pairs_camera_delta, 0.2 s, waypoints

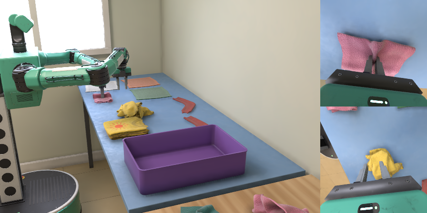R -231 -117 2050, 2 94 34, 95 -13 30, 35. L -399 -72 2328, 1 94 34, 27 33 -91, 9. Base. Camera 740, -2 -94 -34

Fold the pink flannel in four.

R: position x=+0 y=+0 z=+0 | L: position x=+0 y=-9 z=-3 rotation rx=-0.2 ry=+0.6 rz=+0.2 grip=-4 | base forward=+0 left=+0 turn_left=+0.0
